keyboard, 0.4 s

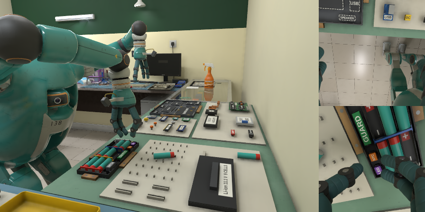R -109 258 699, 9 99 -7, -82 11 56, 24, tips 0 -21 145, 12 21 147, -12 20 146. L -95 123 1121, 0 100 0, -28 0 -96, 126, tips 0 75 145, 12 -74 147, -12 -74 147. Base. Camera 327, 0 24 97, 100 2 0

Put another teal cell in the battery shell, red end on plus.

R> d86 f1 s44 i7 e34 j5 x1
